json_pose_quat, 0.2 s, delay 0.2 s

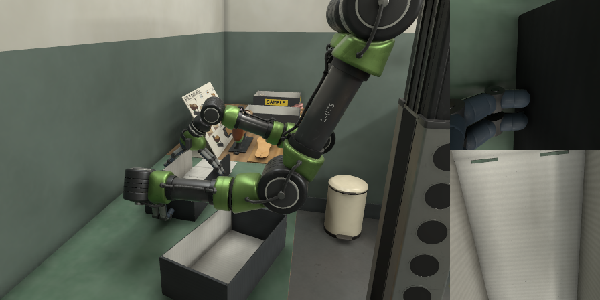R 549 -152 68, 1 0 -100, -100 7 -1, 126, tips 0 -102 127, 12 102 129, -12 102 129. L 561 46 26, 3 -47 -88, -10 -88 47, 10, tips 0 22 129, 12 -4 131, -12 -4 131. Base. Camera 186 905 552, 22 -91 -34, -97 -23 0
{"right": {"position": [0.549, -0.152, 0.068], "rotation": [0.005, -0.682, 0.731, -0.004], "gripper": 0.126, "thumb": [0.000, -0.102, 0.127], "index": [0.012, 0.102, 0.129], "middle": [-0.012, 0.102, 0.129]}, "left": {"position": [0.561, 0.046, 0.026], "rotation": [0.243, 0.969, -0.044, 0.028], "gripper": 0.010, "thumb": [0.000, 0.022, 0.129], "index": [0.012, -0.004, 0.131], "middle": [-0.012, -0.004, 0.131]}, "base": [0.000, 0.000, 0.000]}

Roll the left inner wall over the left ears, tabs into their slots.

{"right": {"position": [0.548, -0.151, 0.067], "rotation": [0.004, -0.681, 0.732, -0.004], "thumb": [0.000, -0.104, 0.125], "index": [0.012, 0.105, 0.127], "middle": [-0.012, 0.103, 0.127]}, "left": {"position": [0.560, 0.045, 0.026], "rotation": [0.232, 0.971, -0.045, 0.025], "gripper": 0.000, "thumb": [0.000, 0.020, 0.128], "index": [0.012, 0.001, 0.127], "middle": [-0.012, 0.002, 0.127]}}
